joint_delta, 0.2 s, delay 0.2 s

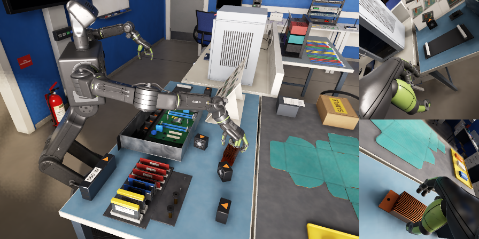R joints 96 44 -115 58 69 -54 67, 655 -443 60, 0 -1 -100, 78 -63 1, 70, tips 15 4 124, 24 89 125, 6 89 125, -10 40 66, -22 39 60. L joints 99 104 -81 126 94 -68 8, 348 401 193, 0 0 -100, -97 26 0, 37, tips 15 -11 124, 15 -83 125, 6 -44 74, -10 -40 66, -21 -39 59. Torso joints 417. Base. Camera 225 -1188 745, 19 81 -56, 98 -21 3

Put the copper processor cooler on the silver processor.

R472489501487485511528500t500500500i500500500m500499500r500500500l501500500 L500500500500500500500501t500500500i500500500m500500500r500500500l500500500 B500500500
